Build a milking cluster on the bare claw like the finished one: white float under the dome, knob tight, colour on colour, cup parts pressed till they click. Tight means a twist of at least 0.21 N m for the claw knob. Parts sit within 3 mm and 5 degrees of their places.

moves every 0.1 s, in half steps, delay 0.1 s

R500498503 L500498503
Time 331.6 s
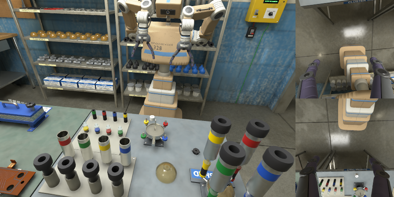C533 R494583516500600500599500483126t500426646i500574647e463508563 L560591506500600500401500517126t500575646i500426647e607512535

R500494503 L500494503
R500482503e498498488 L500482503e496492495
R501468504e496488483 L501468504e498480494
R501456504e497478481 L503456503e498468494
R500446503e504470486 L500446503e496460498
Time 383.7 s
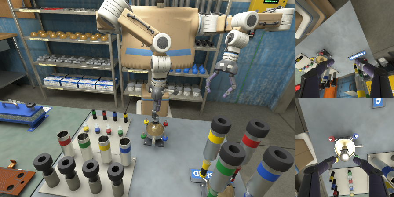C533 R515611396499600500474500404043t500470646i500530647e471511412 L584589407479594472580500440054t500536646i500465647e646516447

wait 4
R497508503t500505500i500495500
R497520503499500498500
R498524504t500505500i500495500
R497522503t500505500i500495500
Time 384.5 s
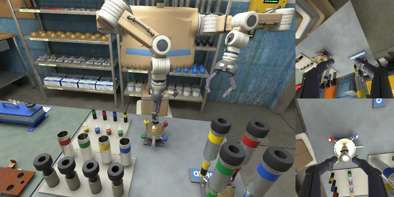C533 R515614396500600500474500404035t500474646i500526647e472512412 L584589407479594472580500440054t500536646i500465647e646516447

R497514503t500505500i500495500
R497506503t500505500i500495500
Rt500505500i500495500
Rt500505498i500492497
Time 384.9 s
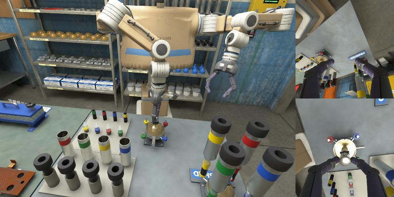C533 R515617396500600500474500404026t500479646i500521647e472515412 L584589407479594472580500440054t500536646i500465647e646516447

Rt500515494i500478491
R497500503500504500500t500524489i500465482
R497498503500524500500t500526487i500463480
R498498501500548500500i500463480
R498498501500578500500
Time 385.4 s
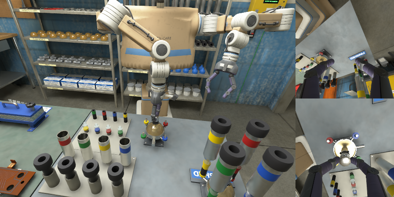C533 R515617396500600500463500407022t500481645i500520646e472515412 L584589407479594472580500440054t500536646i500465647e646516447

R497496503500600500500t500525488
R497496503500610500500
R497498503500612500500
R497498503500614500500
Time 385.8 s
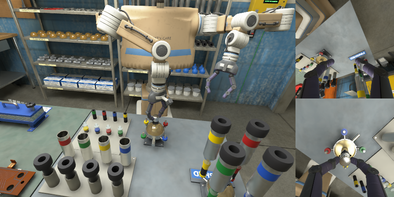C533 R515617396500600500412500452022t500481645i500520646e470519410 L584589407479594472580500440054t500536646i500465647e646516447

R497496503500614500500
R497496503500614500500
R498498504500612500500e500512497
R498498504500612500500e504498499
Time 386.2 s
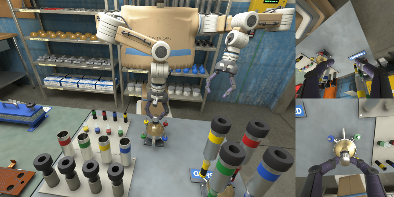C533 R515617396500600500404500530022t500481645i500520646e468525409 L584589407479594472580500440054t500536646i500465647e646516447

R498496504500616500500
R498496504500614500500e503500500
R498496504500614500500e504498502
R498496504500614500500e503502500
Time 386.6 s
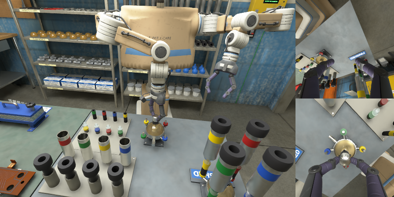C533 R515617396500600500455500589022t500481645i500520646e468525409 L584589407479594472580500440054t500536646i500465647e646516447

R498496504500614500500e503502500
R498496504500614500500e506494500
R498496504500614500500
R500496503500614500500e506498500
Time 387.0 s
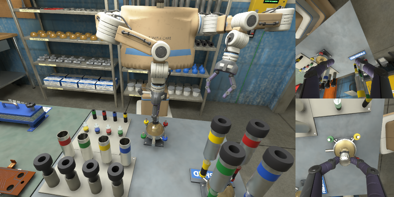C533 R515617396500600500533500595022t500481645i500519646e468525409 L584589407479594472580500440054t500536646i500465647e646516447

R500496503500616500500
R500496503500614500500e506498500
R500496503500614500500e504500502
R500496503500614500500e501502502 Le499498498
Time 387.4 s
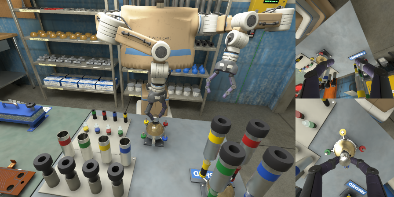C533 R515617396500600500591500542022t500481645i500519646e468525409 L584589407479594472580500440054t500536646i500465647e646516447

R500496503500612500500e503502500
R500496503499614498500e502496499
R500496503499616498500e498502501
R498496501500616500500e503500497
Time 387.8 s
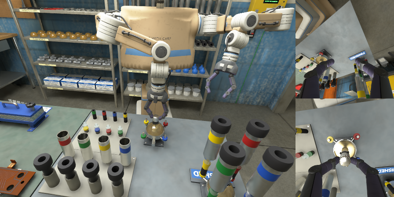C533 R515617396500600500594500465022t500481645i500519646e468525409 L584589407480594472580500440054t500536646i500465647e646516447

R498496501500612500500
R498496501500594500500e502508499
R498496501500574500500
R498496501500544500500
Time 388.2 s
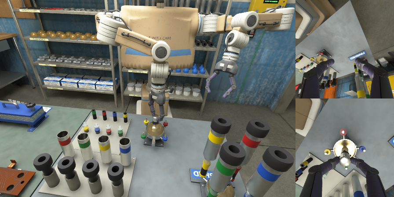C533 R515617396500600500547500412022t500481645i500519646e468526409 L584589407479594472580500440054t500536646i500465647e646515447

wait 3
Rt500513495i500480492
Rt500501500i500499500
Rt500498500i500502500
Rt500497500i500504500
Rt500496500i500504500
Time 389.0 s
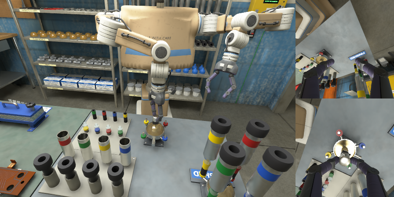C533 R515617396500600500535500406026t500478646i500521646e468527409 L584589407479594472580500440054t500536646i500465647e646515447

hold
Ri500502500
Rt500499500i500502500
R497498503499476498500t500499500
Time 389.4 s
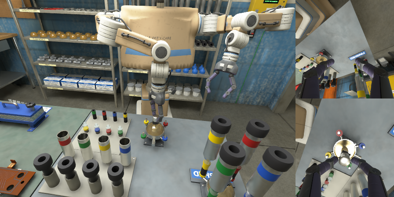C533 R515617396500600500535500406033t500475646i500525646e468527409 L584589407479594472580500440054t500536646i500465647e646515447

R497498503499434498500t500499500
R497496503500400500500t500499500
R497496503500386500500
R498498504500386500500e514472507
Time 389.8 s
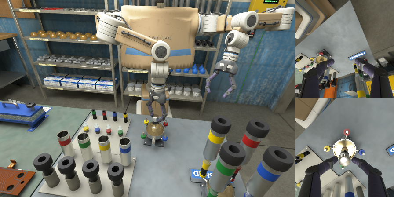C533 R515617396500600500575500434036t500474646i500526646e468525409 L584589407479594472580500440054t500536646i500465647e646515447

R497498503500386500500
R498496501500386500500
R497496503500384500500
R497498503500388500500
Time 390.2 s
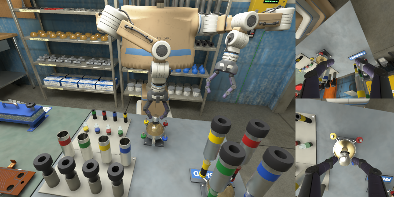C533 R515617396500600500600500509036t500473646i500526646e470519410 L584589407479594472580500440054t500536646i500465647e646515447

R497498503500388500500e505490503
R498498501502386499500e504498502
R498496501502386499500e499504498
R497496503499386498500e500502500
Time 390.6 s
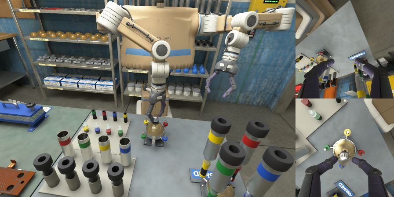C533 R515617396500600501563499578036t500473646i500526646e471517411 L584589407479594472580500440054t500536646i500465647e646515447

R497498503499386498500e504500502
R497498503500388500500e504498502
R498496501500388500500e503502500
R498498501499386498500e503504500
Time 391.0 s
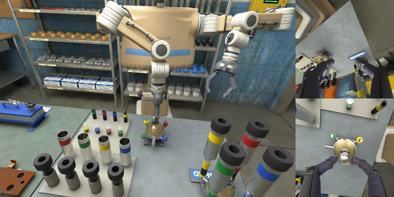C533 R515617396500600501488499599036t500473646i500526646e471516411 L584589407479594472580500440054t500536646i500465647e646515447

R497498503499386498500e503506500
R497498503500384500500e499504498
R497498503500388500500
R497498503499386498500e504498502
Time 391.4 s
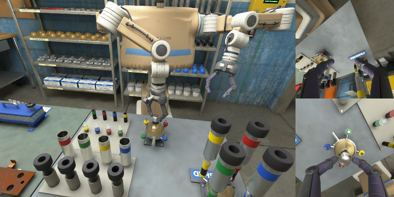C533 R515617396500600501421500561036t500473646i500526646e471517411 L584589407479594472580500440054t500536646i500465647e646515447

R497496503499384498500e499506498
R497496503500384500500e499506498
R498498501500386500500e503504500
R500498503500386500500e503502500
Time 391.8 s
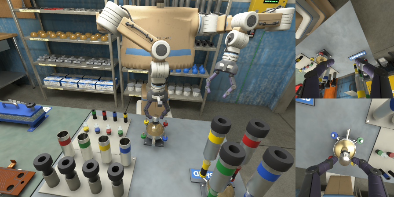C533 R515617396500600500401500485036t500473646i500526646e471517411 L584589407479594472580500440054t500536646i500465647e646515447

R500498503499384498500e504498502
R497498503499396498500e500500500
R496496501500412500500
R497496503500444500500
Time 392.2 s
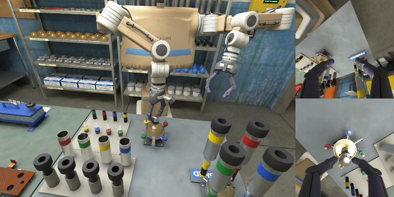C533 R515617396500600500439500421036t500473646i500526646e471516411 L584589407479594472580500440054t500536646i500465647e646515447

R498498501500472500500
hold
R498498501
hold
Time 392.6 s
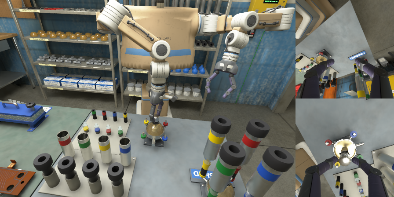C533 R515617396500600500455500411036t500473646i500526646e472515411 L584589407479594472580500440054t500536646i500465647e646515447

Rt500505500i500496500
hold
Rt500505500i500496500
Rt500505500i500496500
Rt500501500i500496500
Rt500504498i500494498
